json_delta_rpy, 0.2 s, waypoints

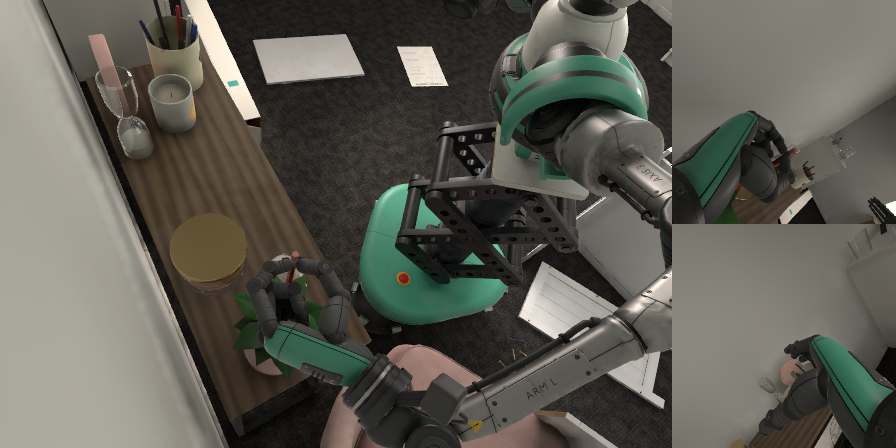R 560 -92 1108, 24 95 -19, 97 -23 4, 96, tips 15 -12 123, 21 106 124, 4 106 125, -13 107 122, -28 104 102. L 401 568 1107, 43 -90 -5, -90 -44 2, 0, tips 17 -35 107, 19 -53 108, 6 -44 67, -10 -41 60, -21 -40 55. Camera 376 751 1519, -2 -50 -86, -95 -26 17

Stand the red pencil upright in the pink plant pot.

{"right": {"position": {"x": 0.1, "y": 0.2, "z": -0.1}}, "left": {"position": {"x": -0.1, "y": 0.1, "z": -22.7}, "rotation": {"roll": 0.0, "pitch": -0.1, "yaw": -2.7}, "thumb": {"thumb_x": 0.0, "thumb_y": -2.8, "thumb_z": -1.5}, "index": {"index_x": 0.0, "index_y": 2.6, "index_z": -1.5}, "middle": {"middle_x": 0.0, "middle_y": 0.0, "middle_z": -0.1}, "ring": {"ring_x": -0.1, "ring_y": 0.3, "ring_z": 0.1}, "little": {"little_x": 0.3, "little_y": 0.0, "little_z": 0.0}}}
